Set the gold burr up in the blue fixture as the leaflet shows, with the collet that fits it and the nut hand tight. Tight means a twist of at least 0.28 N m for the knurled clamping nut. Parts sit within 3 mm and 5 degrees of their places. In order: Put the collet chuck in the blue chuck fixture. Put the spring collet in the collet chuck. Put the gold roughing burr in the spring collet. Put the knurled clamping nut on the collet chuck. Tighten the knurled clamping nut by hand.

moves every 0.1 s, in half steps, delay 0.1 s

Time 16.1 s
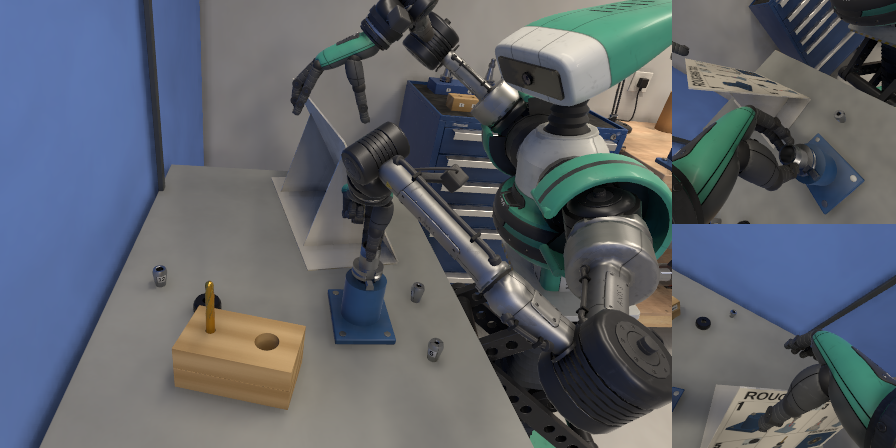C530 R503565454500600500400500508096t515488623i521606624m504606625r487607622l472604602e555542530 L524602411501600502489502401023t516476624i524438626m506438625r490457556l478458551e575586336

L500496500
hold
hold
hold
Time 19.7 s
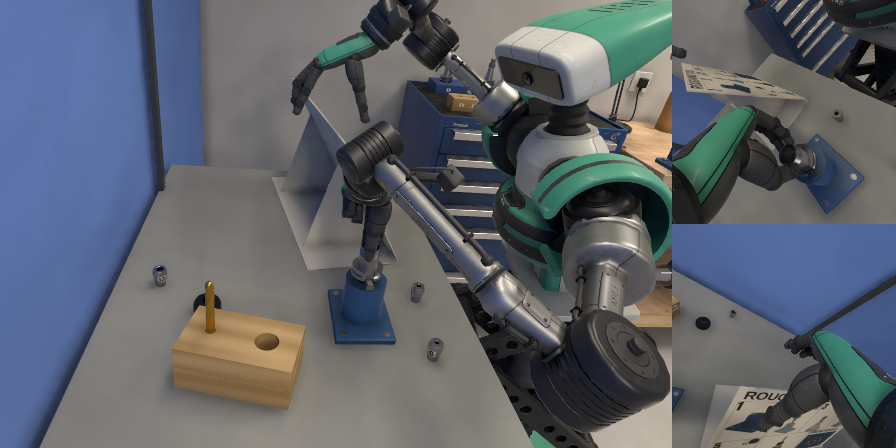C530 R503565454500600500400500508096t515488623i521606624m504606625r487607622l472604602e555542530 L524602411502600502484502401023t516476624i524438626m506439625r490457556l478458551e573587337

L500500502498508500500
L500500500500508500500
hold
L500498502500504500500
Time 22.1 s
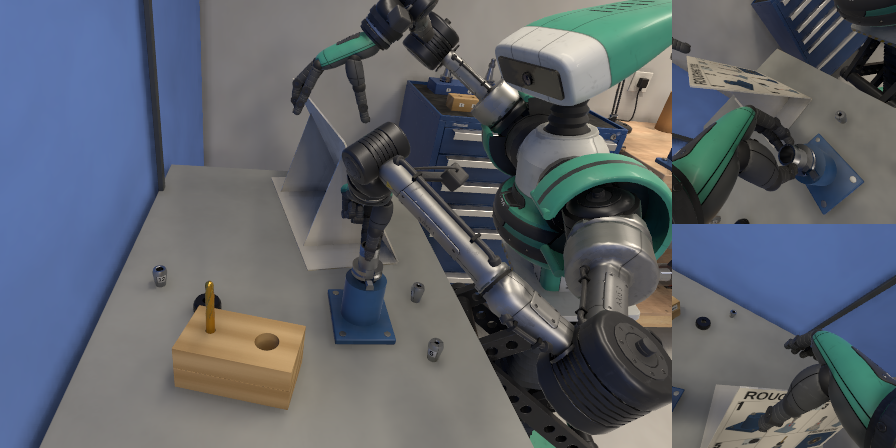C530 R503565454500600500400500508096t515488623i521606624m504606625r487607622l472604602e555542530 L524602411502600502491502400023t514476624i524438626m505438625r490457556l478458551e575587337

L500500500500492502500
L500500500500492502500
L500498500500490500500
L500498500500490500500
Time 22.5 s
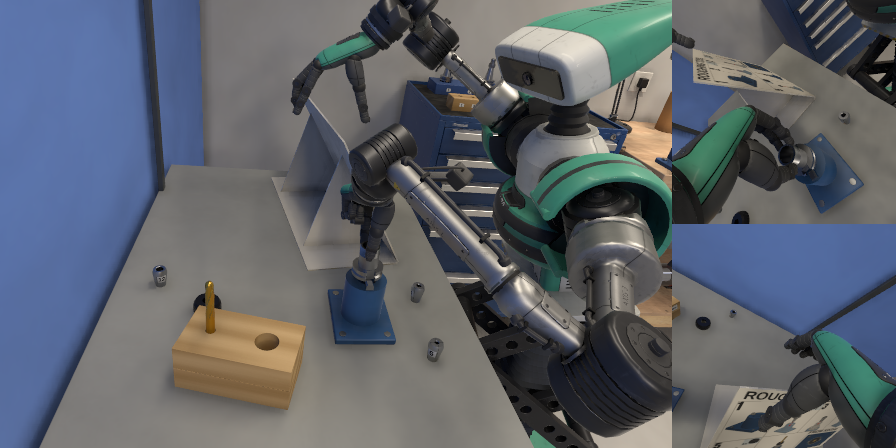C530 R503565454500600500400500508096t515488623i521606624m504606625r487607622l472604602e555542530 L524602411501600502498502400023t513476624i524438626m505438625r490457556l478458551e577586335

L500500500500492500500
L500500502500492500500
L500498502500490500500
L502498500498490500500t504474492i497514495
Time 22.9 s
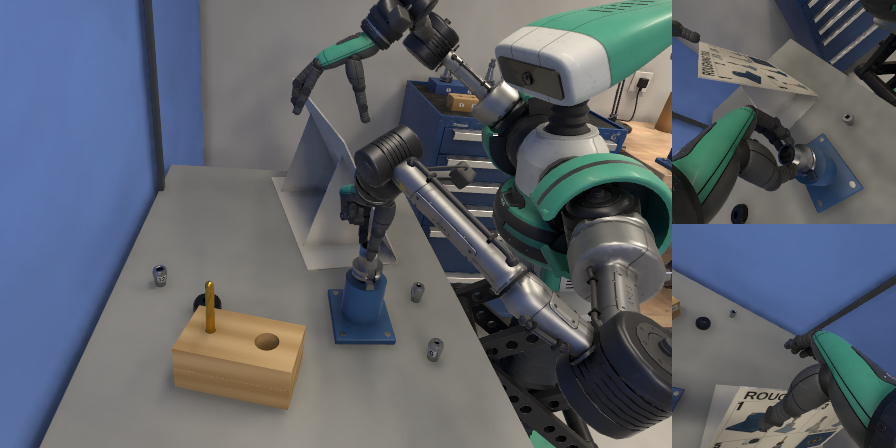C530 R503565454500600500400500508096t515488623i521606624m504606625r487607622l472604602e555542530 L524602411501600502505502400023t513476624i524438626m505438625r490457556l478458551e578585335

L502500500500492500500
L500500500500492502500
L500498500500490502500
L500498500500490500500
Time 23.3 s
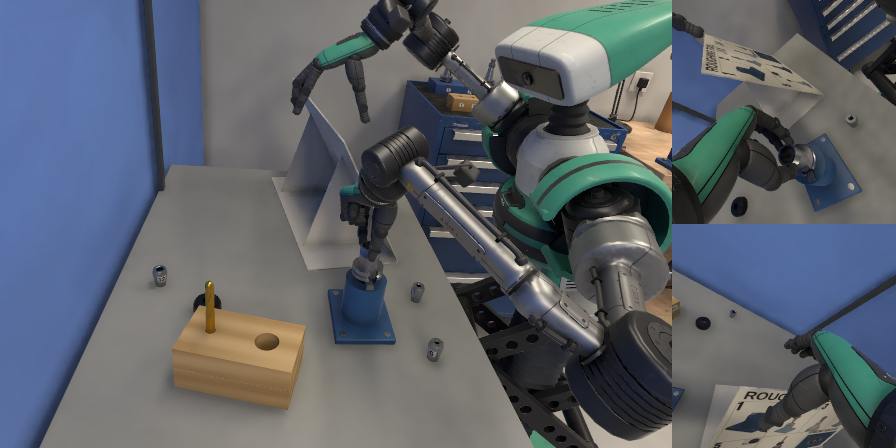C530 R503565454500600500400500508096t515488623i521606624m504606625r487607622l472604602e555542530 L524602411500600502512502401023t514476624i524438626m505438625r490457556l478458551e580584334

L500500500500492500500
L500500500500492500500
L500500500500490500500
L500500500500490500500
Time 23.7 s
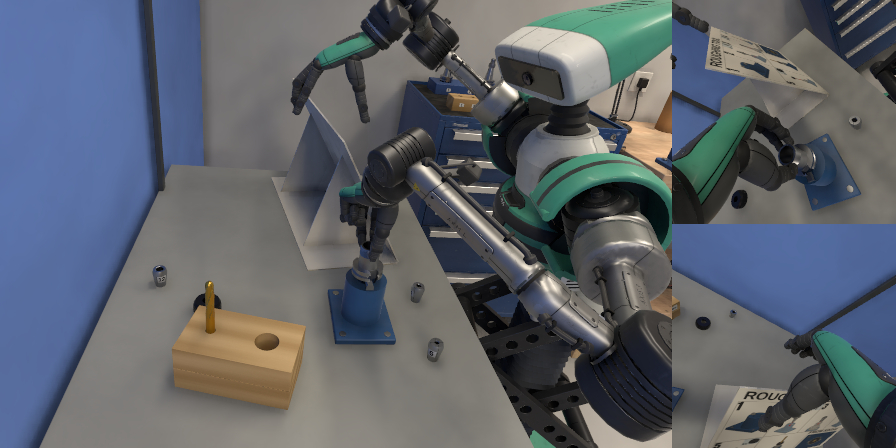C530 R503565454500600500400500508096t515488623i521606624m504606625r487607622l472604602e555542530 L524602411500600502518502402023t514476624i524438626m505438625r490457556l478458551e582583333

L500498500500492500500
L500498500500492500500
L500500500500492500500
L502500500500494500500
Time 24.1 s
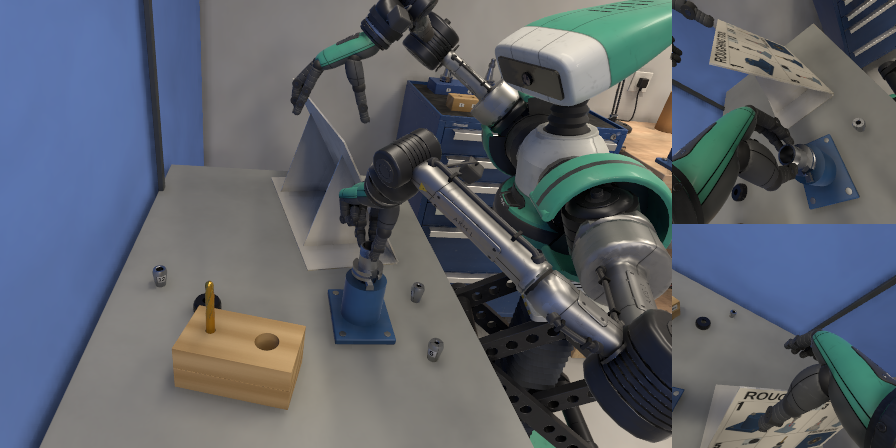C530 R503565454500600500400500508096t515488623i521606624m504606625r487607622l472604602e555542530 L524602411500600502525502403023t514476624i524438626m505438625r490457556l478458551e584582333

hold
hold
hold
L500500502498502500500
L500498502498506500500
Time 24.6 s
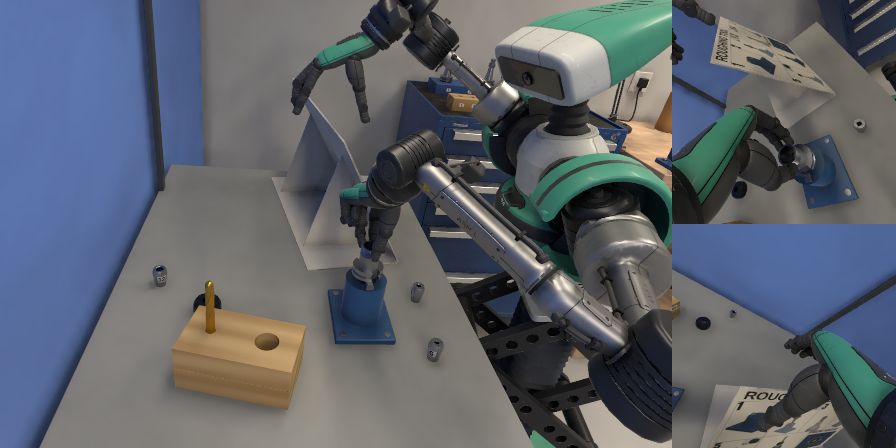C530 R503565454500600500400500508096t515488623i521606624m504606625r487607622l472604602e555542530 L524602411500600502527502404023t514476624i524438626m505438625r490457556l478458551e585582332

L500498500500508500500
L500500500500508500500
L500500500500510500500
L500500500500510500500m501511496
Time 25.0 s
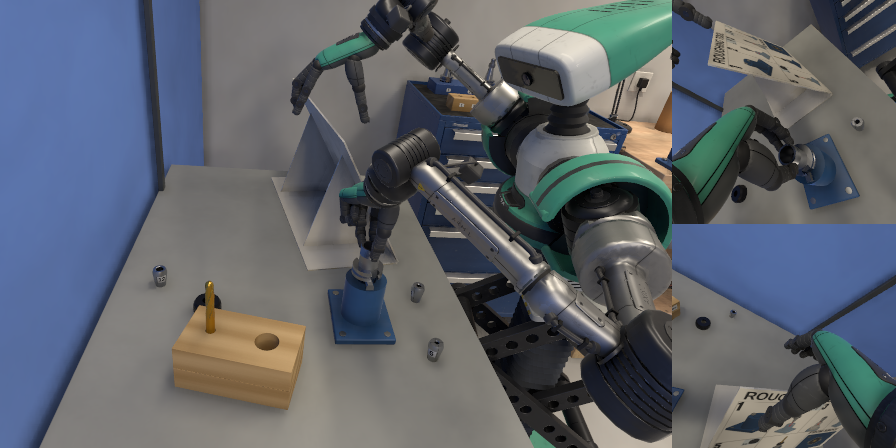C530 R503565454500600500400500508096t515488623i521606624m504606625r487607622l472604602e555542530 L524602411501600502522502402023t515476624i524438626m505438625r490457556l478458551e583583333

L500498502500510500500
L500498502500510500500
L502500500500510500500
L502500500500508500500
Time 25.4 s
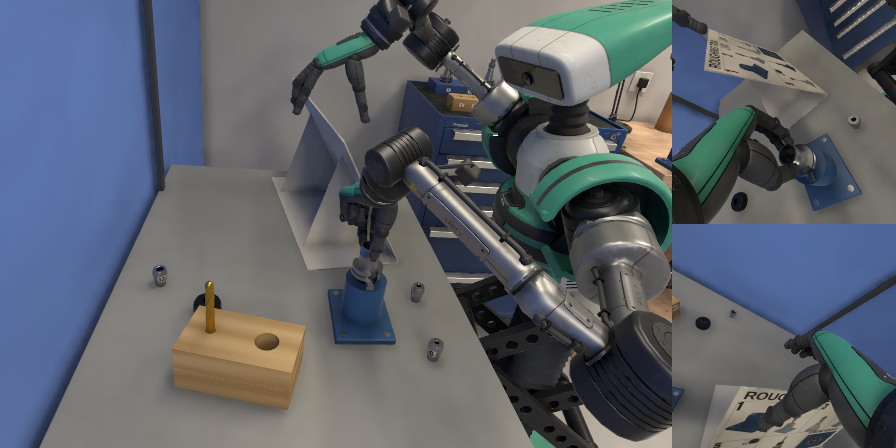C530 R503565454500600500400500508096t515488623i521606624m504606625r487607622l472604602e555542530 L524602411501600502514502401023t515476624i524438626m506438626r490457556l478458551e581584334

L501498502500508500500
hold
L500500500500504500500
hold
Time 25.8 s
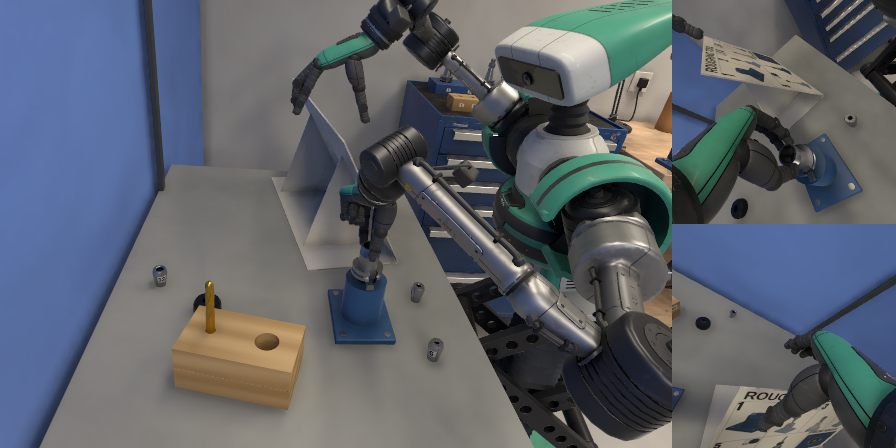C530 R503565454500600500400500508096t515488623i521606624m504606625r487607622l472604602e555542530 L524602411501600502509502400023t515476624i524438626m506438626r490457556l478458551e580584334

L501498502500504500500
hold
L500500500500504500500
L500500500498506500500
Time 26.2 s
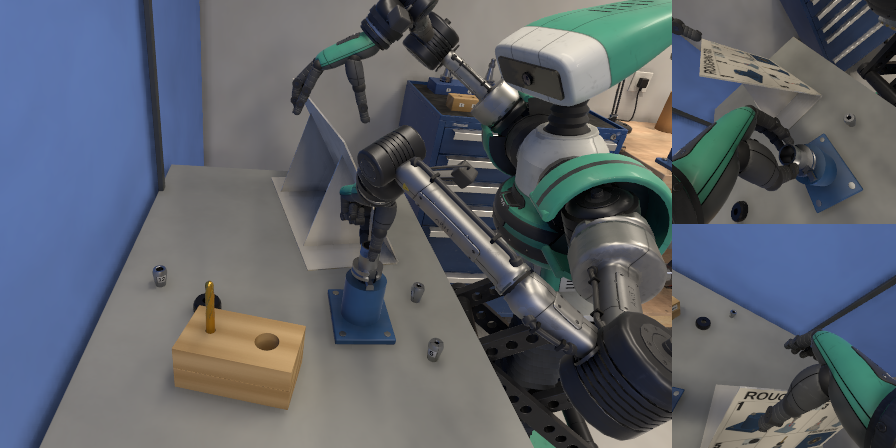C530 R503565454500600500400500508096t515488623i521606624m504606625r487607622l472604602e555542530 L524602411501600502507502400023t515476624i524438626m506438626r490457556l478458551e579585334

L501498502498510500500
L501498502500510500500
L500498500500508500500
L502500500500506500500
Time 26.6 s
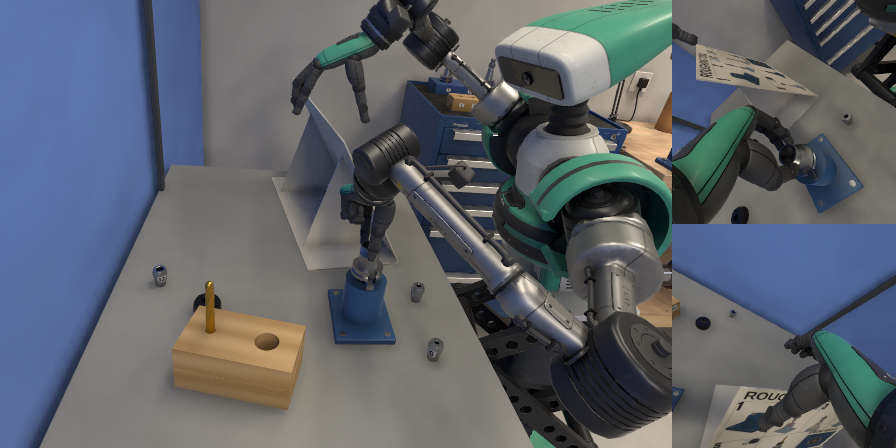C530 R503566454500600500400500508096t515488623i521606624m504606625r487607622l472604602e555542530 L524602411501600502501502400023t516476624i524438626m506438626r490457556l478458551e577586335

hold
L500500500500504500500
hold
L500498500500502500500
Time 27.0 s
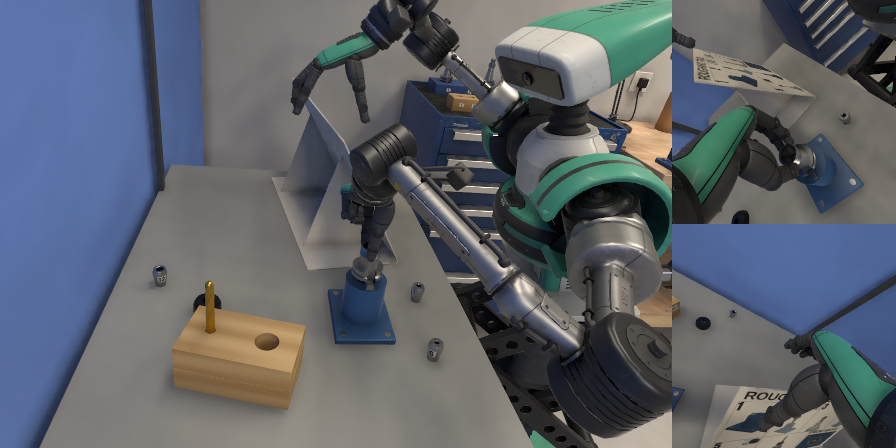C530 R503565454500600500400500508096t515488623i521606624m504606625r487607622l472604602e555542530 L524602411501600502497502400023t516476624i524438626m506438626r490457556l478458551e576586336

L500498500500504500500
L500500502500508500500t501473492i498514495
L501500502498510500500
L502498500498508500500
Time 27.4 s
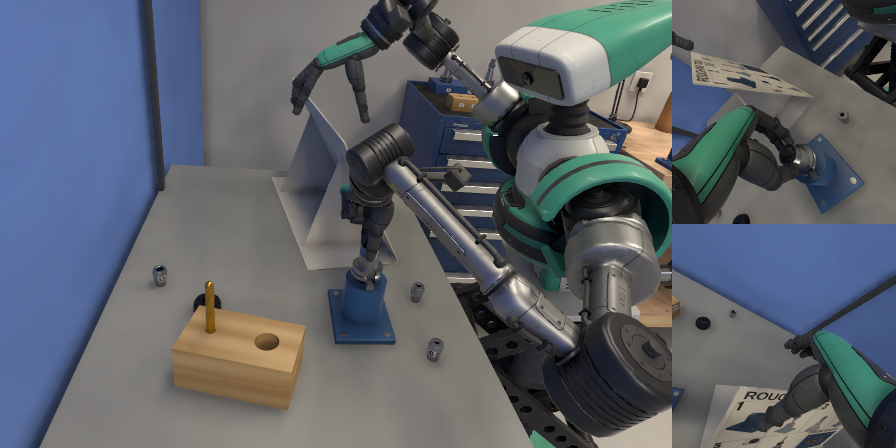C530 R503565454500600500400500508096t515488623i521606624m504606625r487607622l472604602e555542530 L524602411501600502494502400023t516476624i524438626m506438626r490457556l478458551e575587336

L500498500500508500500
L500500500500510500500
L501500502500510500500
L501498502500510500500
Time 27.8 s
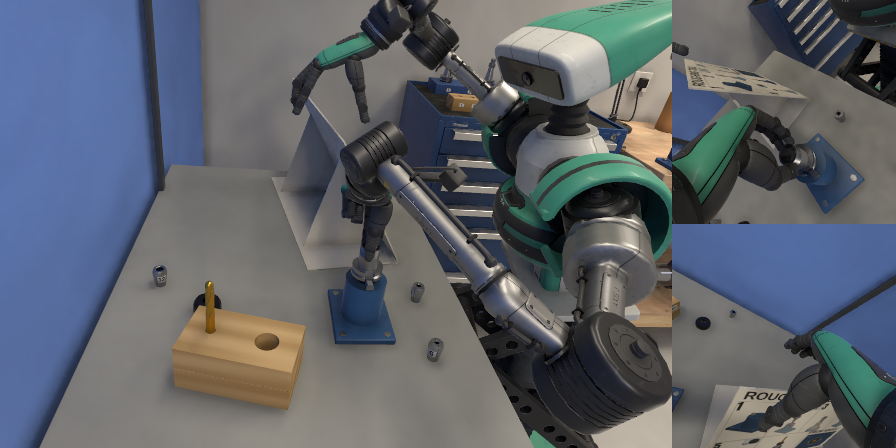C530 R503565454500600500400500508096t515488623i521606624m504606625r487607622l472604602e555542530 L524602411501600501487502401023t515476624i525438626m506438626r490457556l478458551e573588337

L502500500500510500500
L500500500500508500500
L500498502500508500500
L500498502500510500500
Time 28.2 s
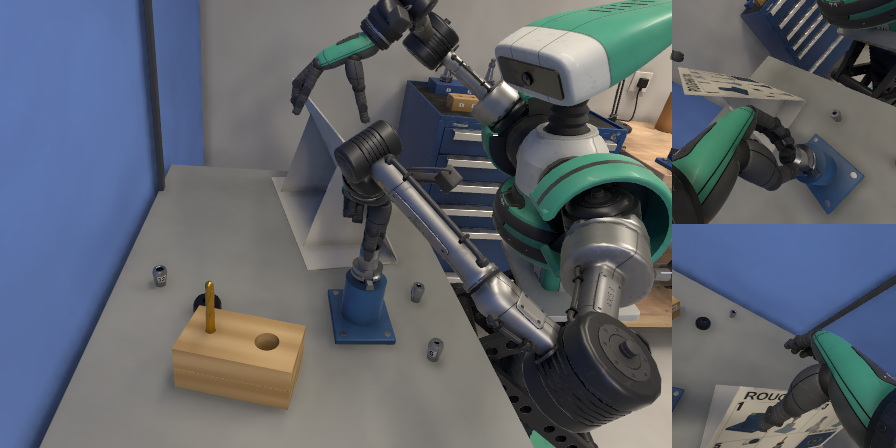C530 R503565454500600500400500508096t515488623i521606624m504606625r487607622l472604602e555542530 L524602411501600502480502402023t515476624i525438626m506438626r490457556l478458551e572588338

L500500500500510500500
hold
L501498502498504500500
hold
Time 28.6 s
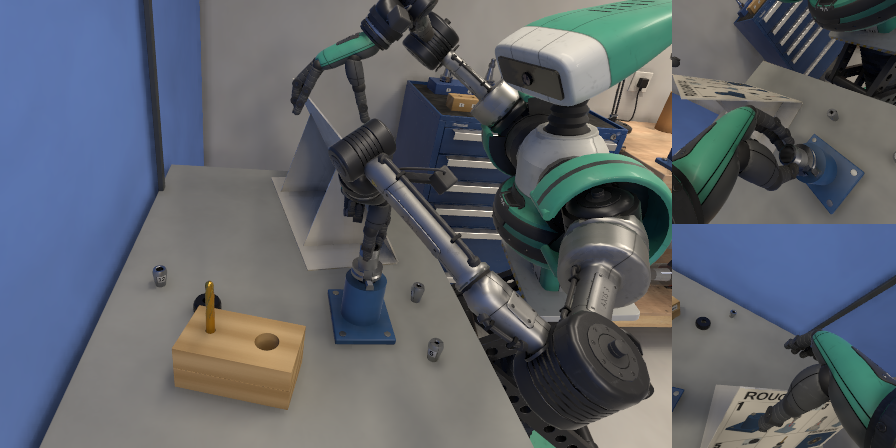C530 R503565454500600500400500508096t515488623i521606624m504606625r487607622l472604602e555542530 L524602411501600502474502403023t515476624i525438626m506438626r490457556l478458551e570589339

L500500500500502500500
L500500500500504500500
L500498500500504500500
L500498500500506500500
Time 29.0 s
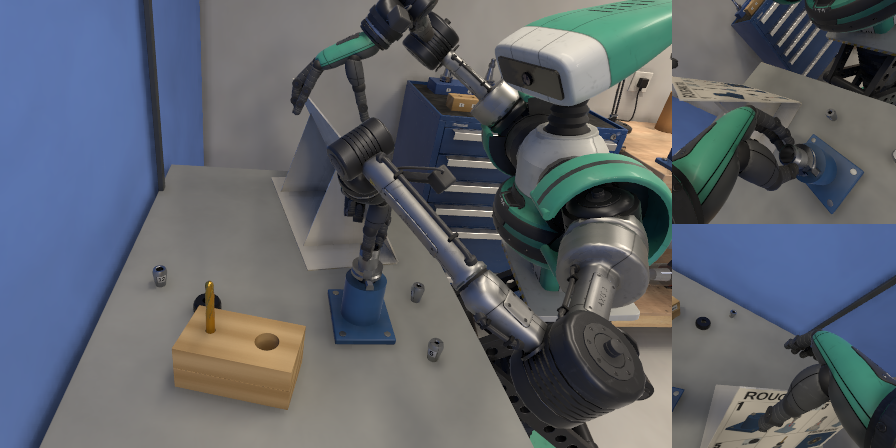C530 R503565454500600500400500508096t515488623i521606624m504606625r487607622l472604602e555542530 L524602411502600501472501404023t515476624i525438626m507438626r490457556l478458551e569590340

L500500500500508500500
L501500502500510500500
L501498502500510500500
L502498500500510500500
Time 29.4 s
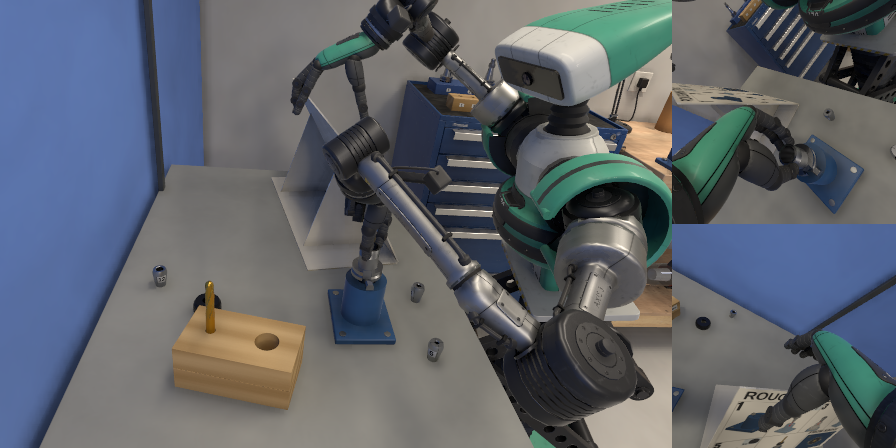C530 R503565454500600500400500508096t515488623i521606624m504606625r487607622l472604602e555542530 L524602411502600501467502406023t516476625i525438626m506438626r490457556l478458551e568590341

L500500500500508500500
L500500502500506500500
L501498502500504500500
L501500502500504500500
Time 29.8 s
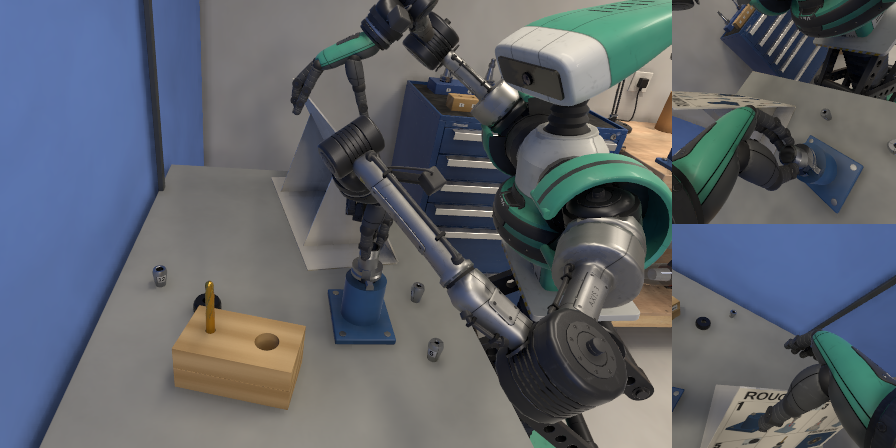C530 R503565454500600500400500508096t515488623i521606624m504606625r487607622l472604602e555542530 L524602411502600501461502408023t515476625i525438626m506438626r490457556l478458551e566591342

hold
L500498500500504500500
L500498500500506500500
L500500502500506500500
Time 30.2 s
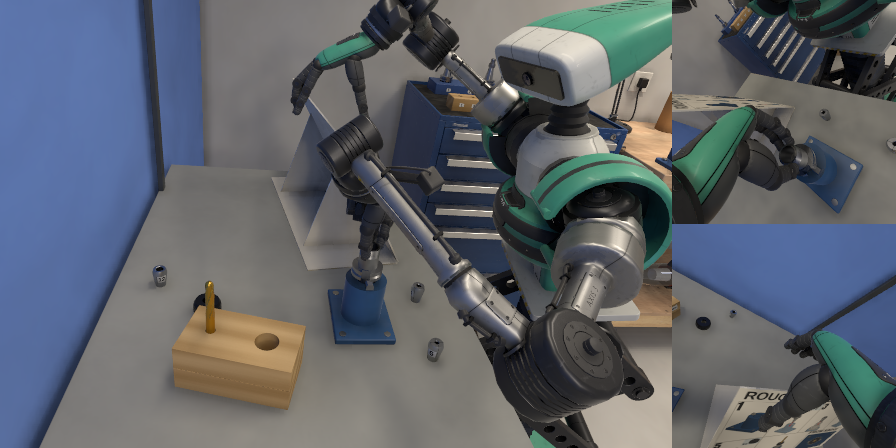C530 R503565454500600500400500508096t515488623i521606624m504606625r487607622l472604602e555542530 L524602411502600501459502409023t515476625i525438626m506438626r490457556l478458551e566591342

L501500502498508500500
L501500502498510500500
L500498502500508500500
hold
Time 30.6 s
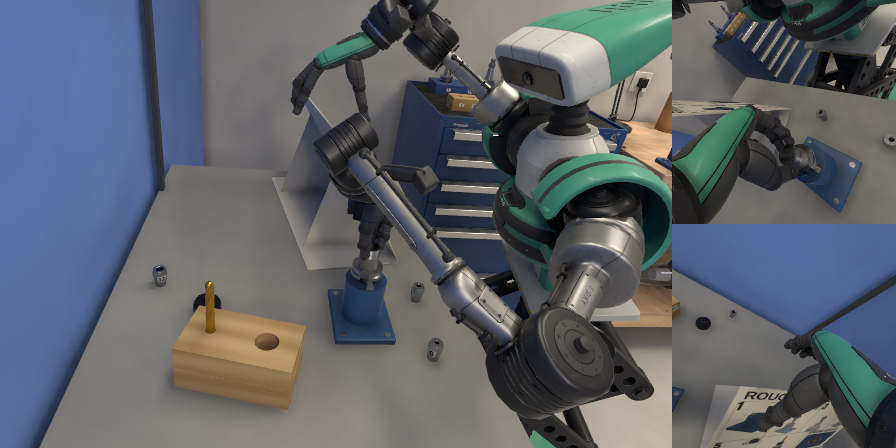C530 R503565454500600500400500508096t515488623i521606624m504606625r487607622l472604602e555542530 L524602411502600501454501411023t516476625i525438626m506438626r490457556l478458551e564591343

hold
hold
L502502500
L501506502
L500508502
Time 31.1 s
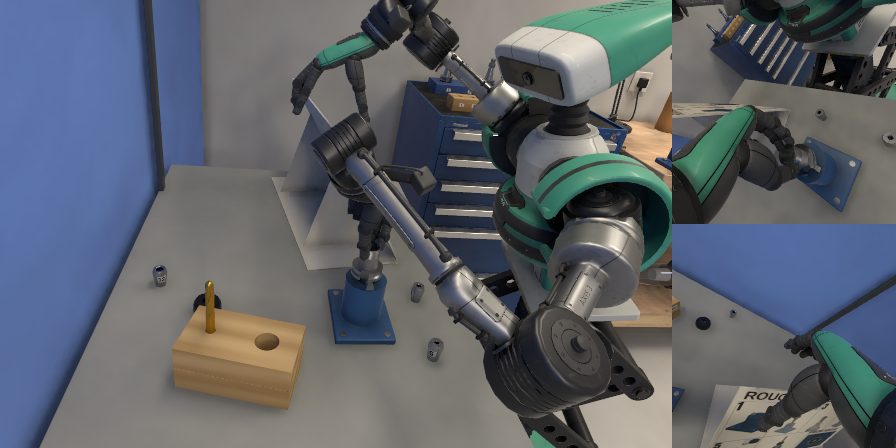C530 R503565454500600500400500508096t515488623i521606624m504606625r487607622l472604602e555542530 L524602411502600501453502412023t516476625i525438626m506439626r490457556l478458551e564592343

L500496500
hold
L500498502
Lt502473491i497512496
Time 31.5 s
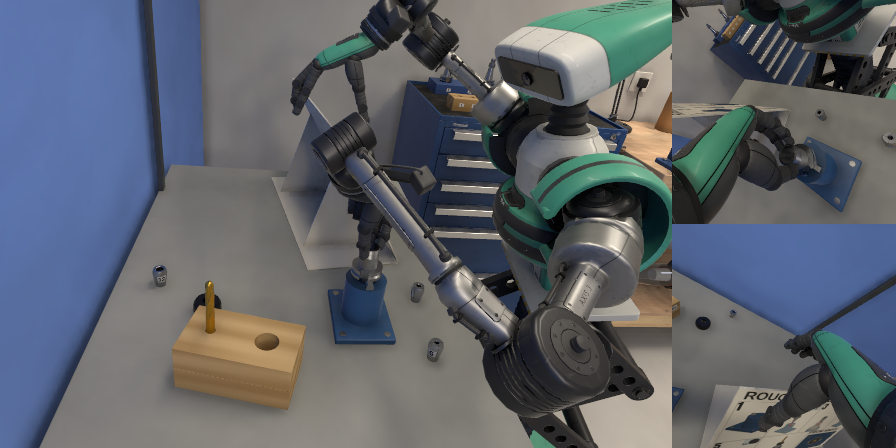C530 R503566454500600500400500508096t515488623i521606624m504606625r487607622l472604602e555542530 L524602411502600501453502412023t515476625i525439626m507438626r490457556l478458551e564592343

hold
hold
L500498500500486500500
L500498498500472500500
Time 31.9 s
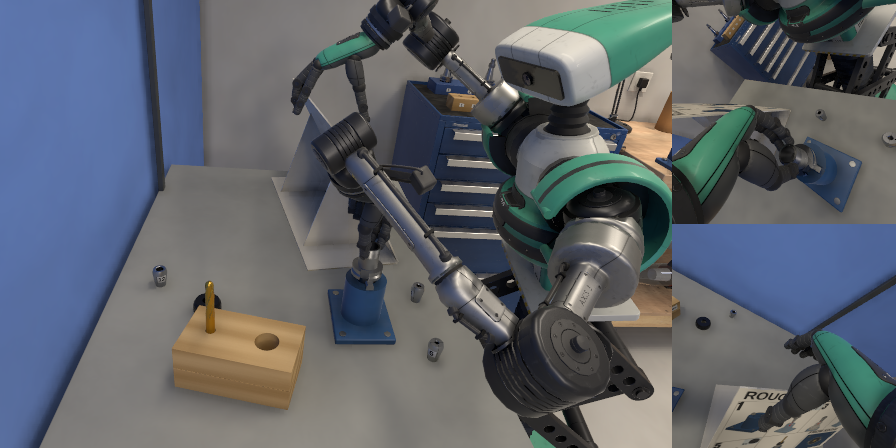C530 R503565454500600500400500508096t515488623i521606624m504606625r487607622l472604602e555542530 L524602411502600501454502411023t515476624i524438626m507438626r490457556l478458551e564592343

L501496496500468502500
L500496498500468502500
L499496498500468500500
L500496498500470500500
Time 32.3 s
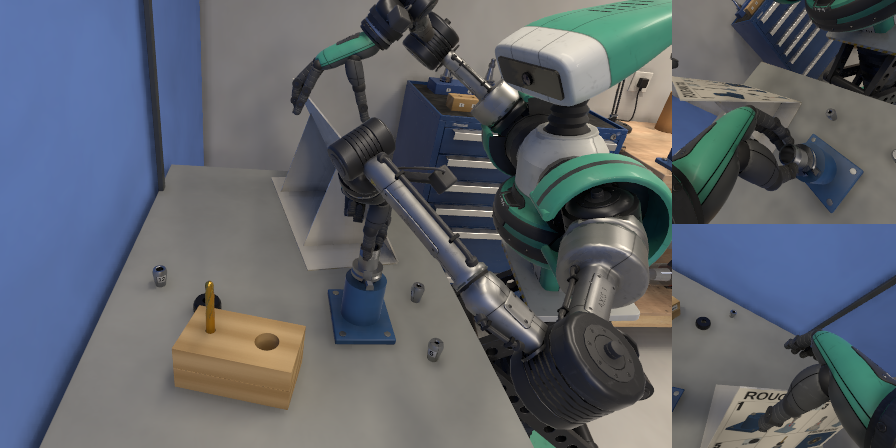C530 R503565454500600500400500508096t515488623i521606624m504606625r487607622l472604602e555542530 L524602411501600501476501403023t515476624i524438626m507438626r490457556l478458551e569590339

L502494499500480500500
hold
hold
hold
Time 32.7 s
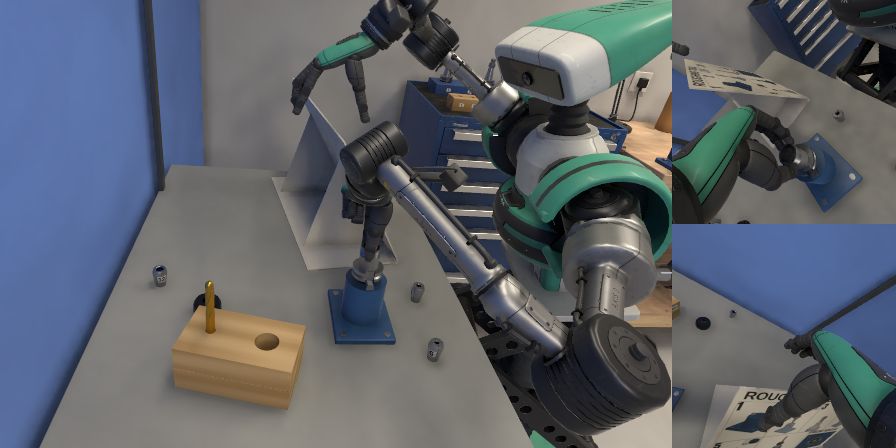C530 R503565454500600500400500508096t515488623i521606624m504606625r487607622l472604602e555542530 L524602411501600502488502401023t515476624i524438626m507437626r490457556l478458551e574588337

L500498500
L500502498
L502506499
L502506500
L500506500
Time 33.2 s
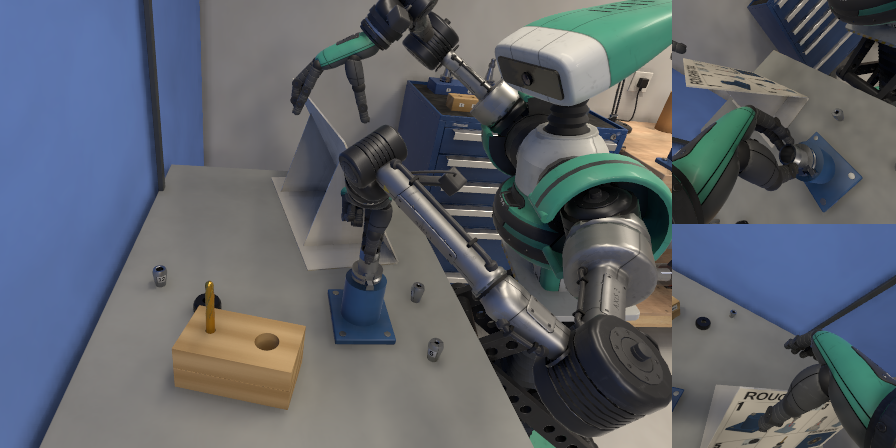C530 R503565454500600500400500508096t515488623i521606624m504606625r487607622l472604602e555542530 L524603410502600502488502401023t515476624i524438626m507437626r490457556l478458551e574588337

L500506500
L500508498
L500508498
L500496500
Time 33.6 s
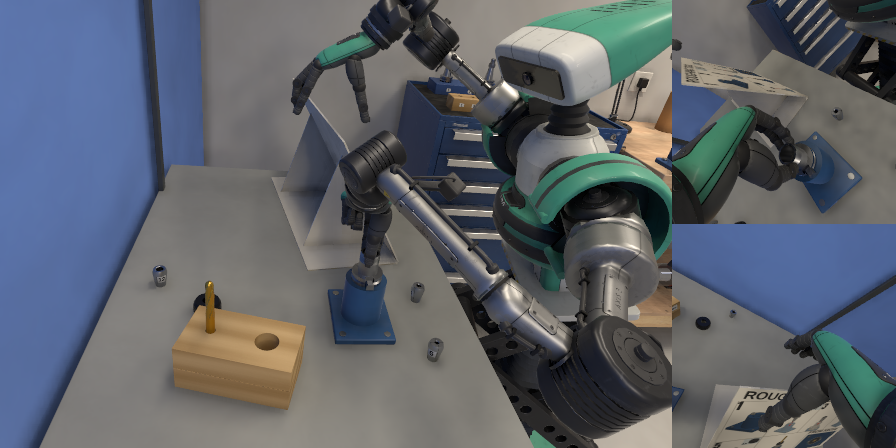C530 R503565454500600500400500508096t515488623i521606624m504606625r487607622l472604602e555542530 L524605410501600502488502401023t515475624i525437626m507437626r490457556l478458551e575588336

hold
Lt503474492i497514495m499513495
hold
hold
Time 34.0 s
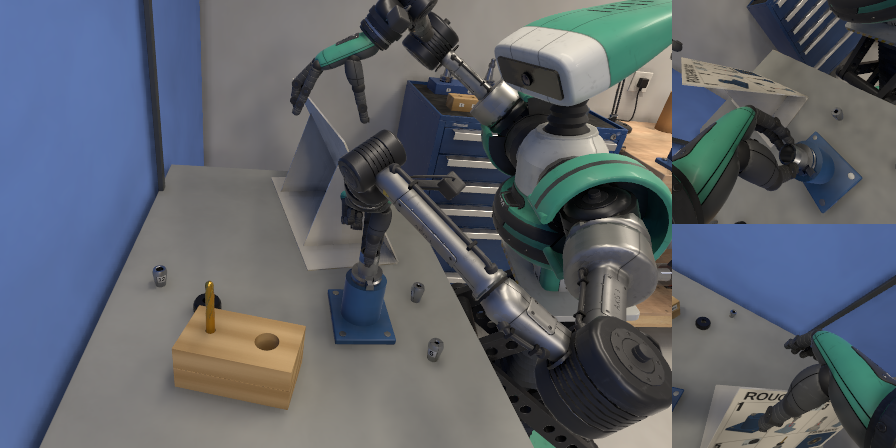C530 R503566454500600500400500508096t515488623i521606624m504606625r487607622l472604602e555542530 L524605411502600502487502401023t515475624i524437626m506437626r490457556l478458551e575588337

hold
Lt502480494i498511496m500509496
Lt501493499i499504499m500503499
Lt500501500i500499500m500499500
Lt500501500i500499500m500499500
Lt500501500i500498500m500498500
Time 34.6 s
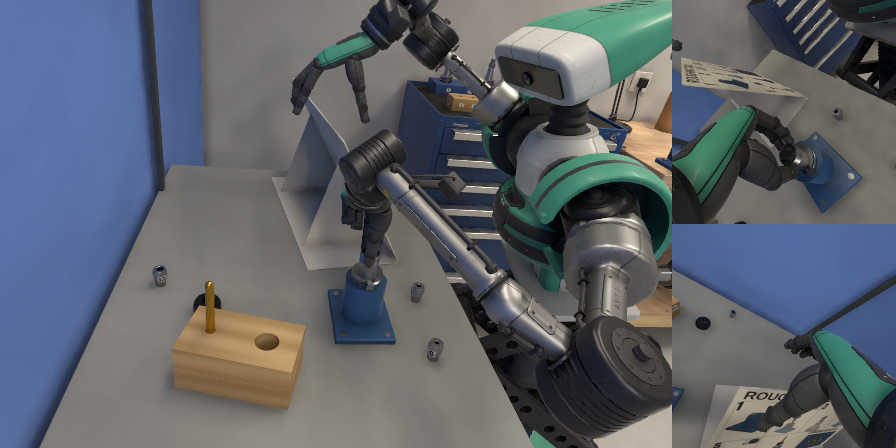C530 R503565454500600500400500508096t515488623i521606624m504606625r487607622l472604602e555542530 L524604411501600502487502401025t516477625i524436626m506437626r490457556l478458551e575588337

L500496500t500502500i500498500m500498500
L500480500t500505499i499494499m500493499r500501501l500501501
L496464499500498500500t500509500i499488499m500488499r500501502
L479464503500488500500t500511500i499486499m500485499r500502506l500501504
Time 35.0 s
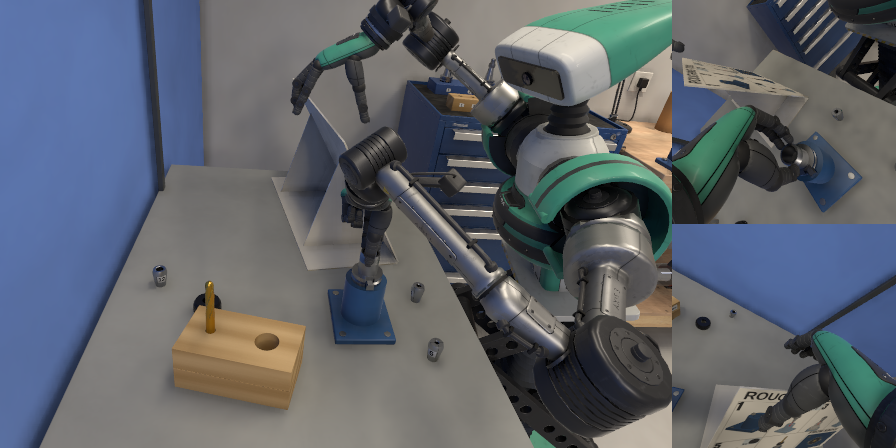C530 R503566454500600500400500508096t515488623i521606624m504606625r487607622l472604602e555542530 L524603410501600501488502401032t515479624i524433626m506433626r490457556l478459551e574588337

L455476507500476500500t500506500i500490500m500490500r500501504
L428498509498464500500t500502500l501501506
L407516510498456501500t500499500r500502503
L400528512500452502500r500502504l501501504
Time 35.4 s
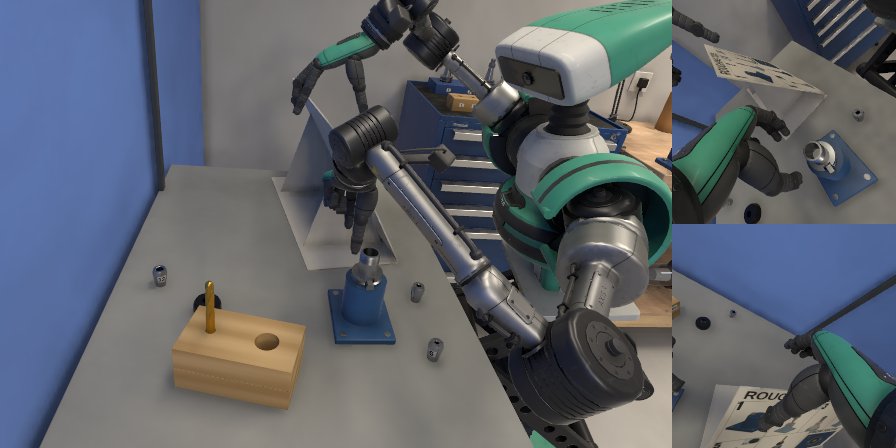C530 R503565454500600500400500508096t515488623i521606624m504606625r487607622l472604602e555542530 L514598411502600501504501400054t515488624i524419625m506419626r490459561l478460555e568589340

L400530512500452502500
L400530512498452501500r500500502e464506528
L398530512497452503500r500499501e464502530
L398530512499452504500r500499501
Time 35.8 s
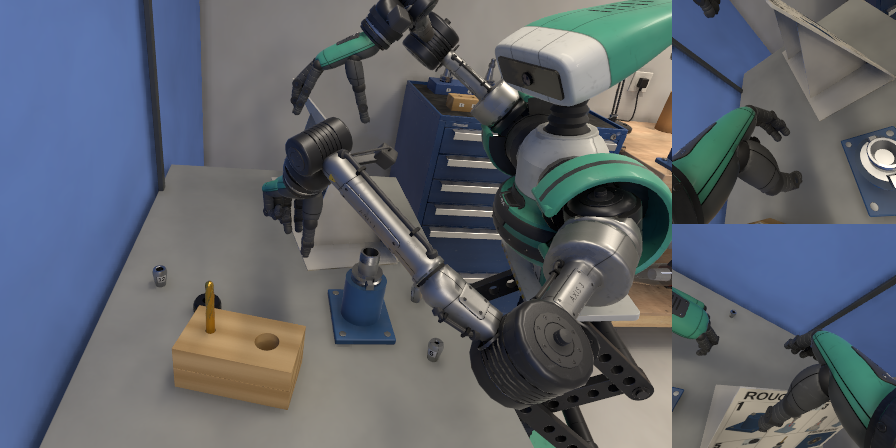C530 R503565454500600500400500508096t515488623i521606624m504606625r487607622l472604602e555542530 L492604414502600501539500408054t515487624i524419626m506419626r490461565l479461559e559592347

L398530512499452504500r500499501
L398530512497452503500
L398528512497452503500
L398526512497452503500
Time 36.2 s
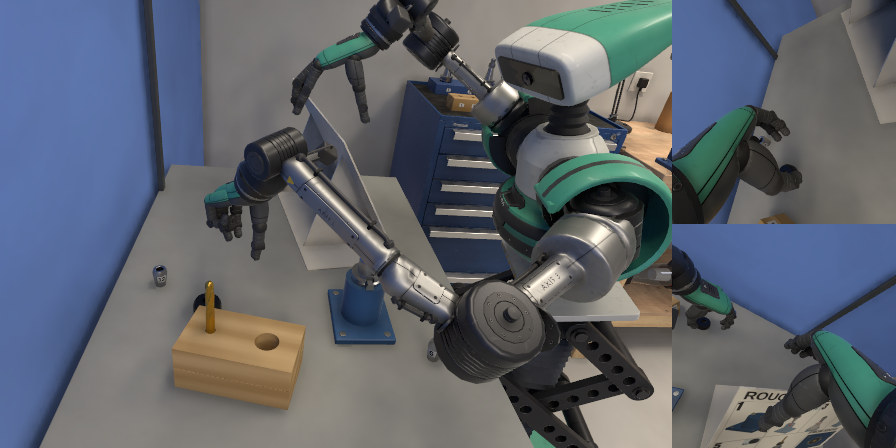C530 R503565454500600500400500508096t515488623i521606624m504606625r487607622l472604602e555542530 L470610416501600501568500427054t515487624i524419626m506419626r490460566l479461559e550593356

L398524512497452503500
L398524512499454504500
L403522511499456504500e458480576
L423518510497464503500
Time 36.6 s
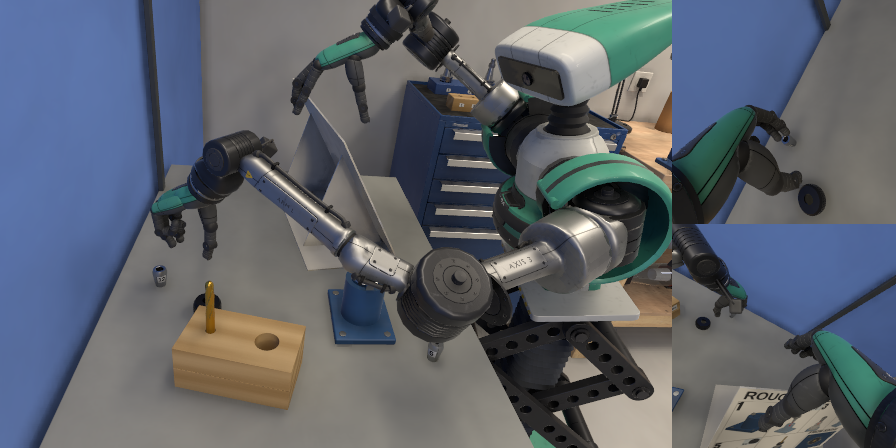C530 R503565454500600500400500508096t515488623i521606624m504606625r487607622l472604602e555542530 L448615418501600501589499455054t515487624i524419626m506419626r490460566l479461559e540591370

L447510505497474503500
L475506502
L492502500500496502500
hold
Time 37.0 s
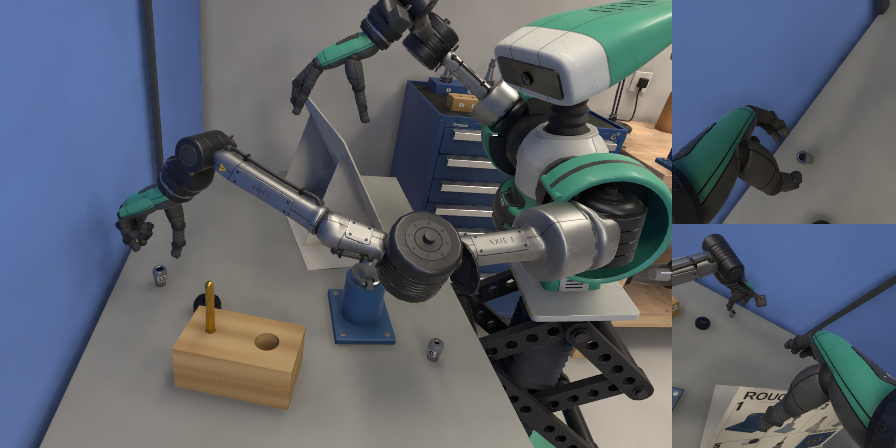C530 R503565454500600500400500508096t515488623i521606624m504606625r487607622l472604602e555542530 L436618420501600500596499473054t515487624i524419626m506419626r490460566l479461559e535588382

hold
hold
hold
hold
L498498500
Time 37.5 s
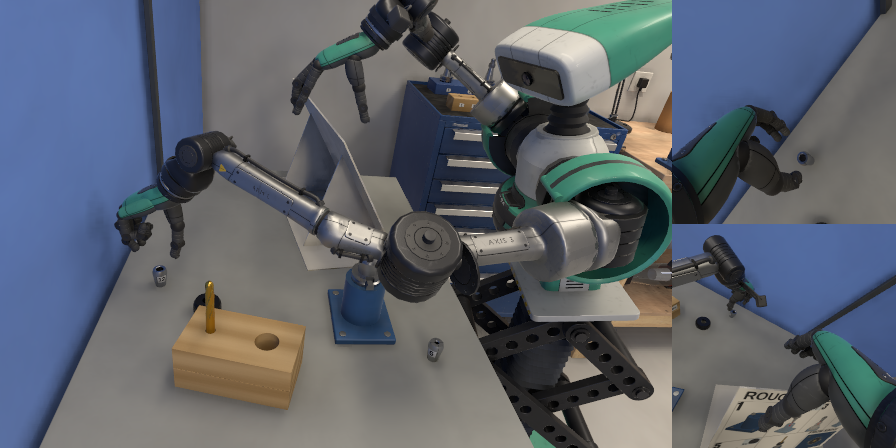C530 R503565454500600500400500508096t515488623i521606624m504606625r487607622l472604602e555542530 L436618420500600500596500473054t515487624i524419626m506419626r490460566l479461559e535588382

hold
hold
hold
L502514500t500495500i500505500m500505500
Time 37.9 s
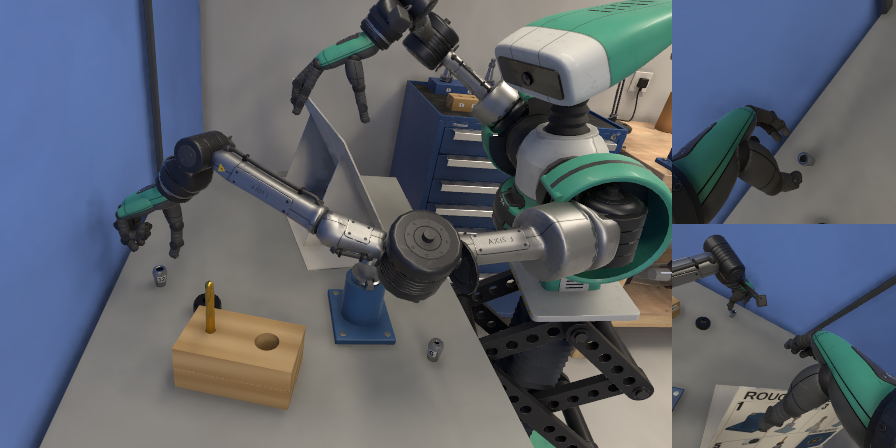C530 R503565454500600500400500508096t515488623i521606624m504606625r487607622l472604602e555542530 L435618420500600500596500474054t515487624i524419626m506419626r490460566l479461559e535588383

L502530499
L502546499t500495500i500505500m500506500
L504554501t500496500i500504500m500504500
L503546503m500502500
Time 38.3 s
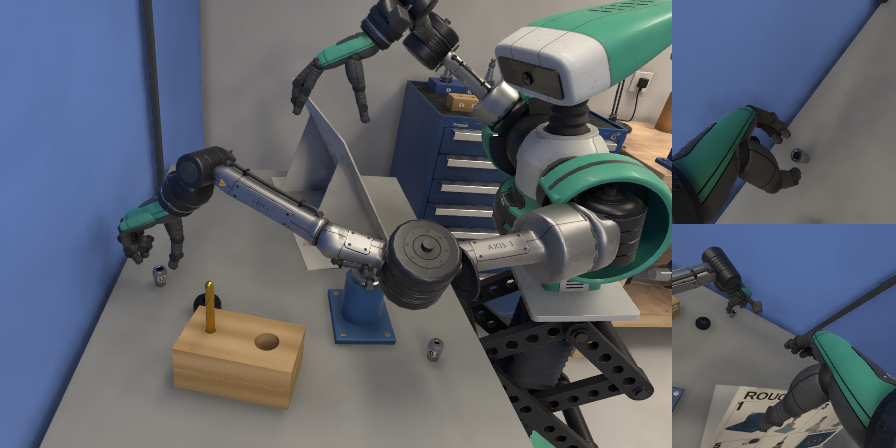C530 R503565454500600500400500508096t515488623i521606624m504606625r487607622l472604602e555542530 L435626420500600500596500474043t515482624i524424626m506425626r490460566l479461559e536591382

L501532502t500489498i499506499m500505498r500500498l500500498
L500516500t500499500i500501500m500501500r500500501l500500501
Lr500500501l500500501
Lr500500501
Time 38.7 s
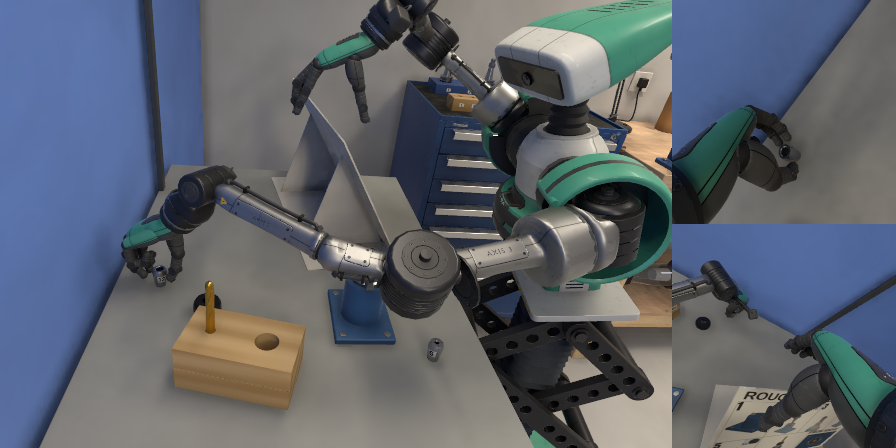C530 R503565454500600500400500508096t515488623i521606624m504606625r487607622l472604602e555542530 L436632420500600500596500474034t515477624i523428625m506428625r490460566l478461559e536594381

Li500499500
Lt500498500i500503500m500503500
L502500500t500495500i500505500m500505500
Li500505500m500506500
L500502500502498500500t500495500i500505500m500506500
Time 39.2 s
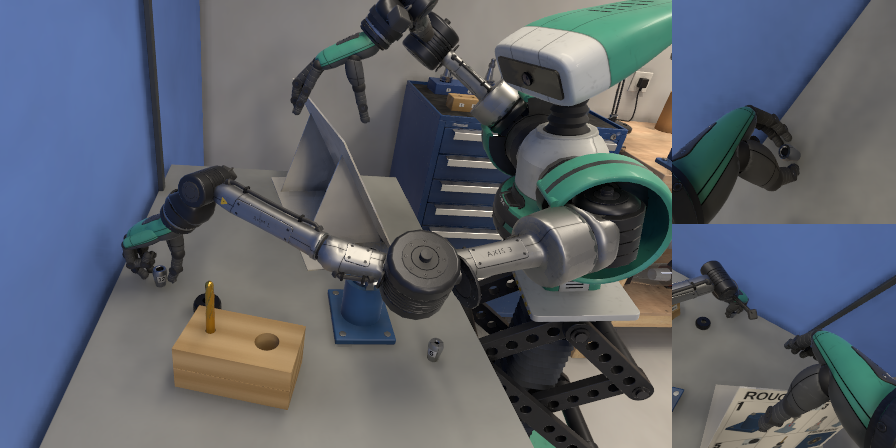C530 R503565454500600500400500508096t515488623i521606624m504606625r487607622l472604602e555542530 L436632420500600500596500474031t515476624i524431626m506431626r490460566l478461560e536594381

Lt500496500i500505500m500506500
Lt500496500i500505500m500506500
Lt500496500i500506500m500506500
Lt499496500i500506500m500506500
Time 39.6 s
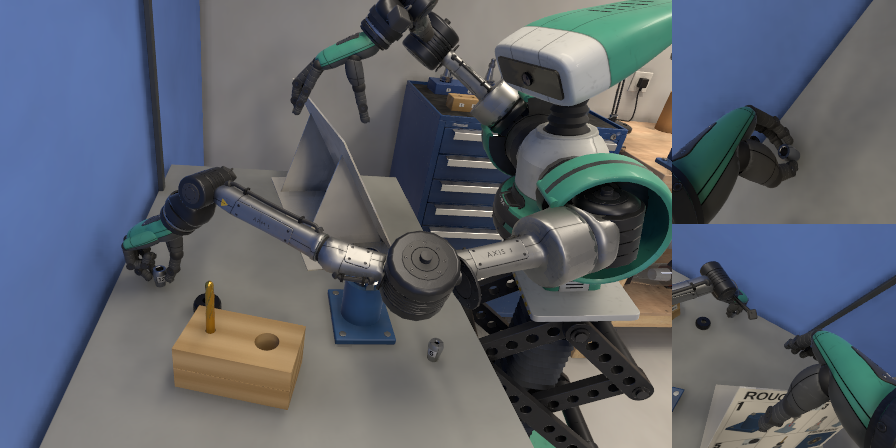C530 R503565454500600500400500508096t515488623i521606624m504606625r487607622l472604602e555542530 L436632420500600501597500474019t516472624i524437626m506438626r490460566l478461560e536595381

Lt499500500i500506500m500503500
Lt500494498i499503499m500503498r500500499l501500499
Lt502486496i499504498m500505497r500500497l501500497
Lt502480494i498506497m500507496
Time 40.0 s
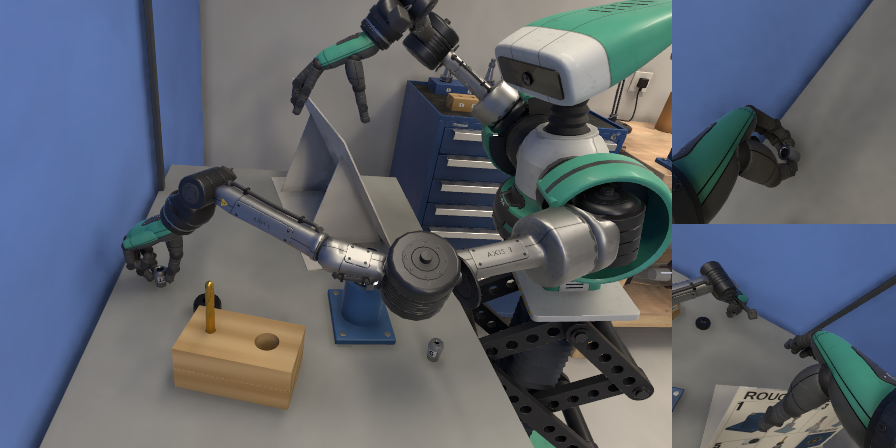C530 R503565454500600500400500508096t515488623i521606624m504606625r487607622l472604602e555542530 L436632420500600501597500474016t515472624i524440626m506441626r490460566l479461559e536595381

Lt502482495r500500497l501500497
Li498509497m500509496r500500497l501500497
hold
Lr500500497l500500498
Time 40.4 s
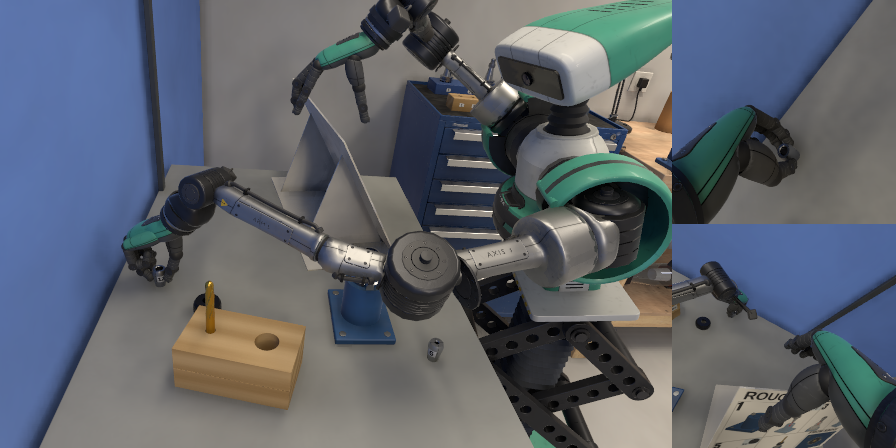C530 R503565454500600500400500508096t515488623i521606624m504606625r487607622l472604602e555542530 L436632420500600501597500474014t516469624i523439626m507441625r490460562l479461555e536595381

Lr500500497l500500498
hold
L502496499i499509497r500499498l500499498
L502492499
L500486500
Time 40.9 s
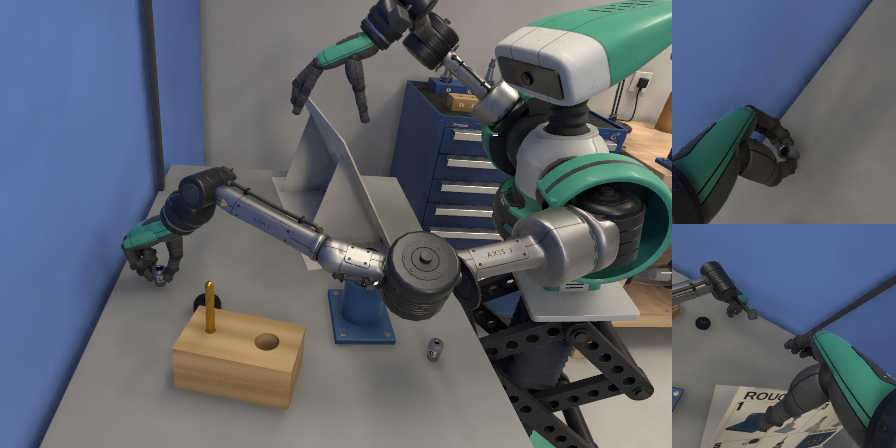C530 R503565454500600500400500508096t515488623i521606624m504606625r487607622l472604602e555542530 L436632420500600501597500474014t516469624i524439625m507441625r490460558l479460553e536595381

L500476500r500499499l500499499
L500468500
L500462500
L502462500r499499499l500499499
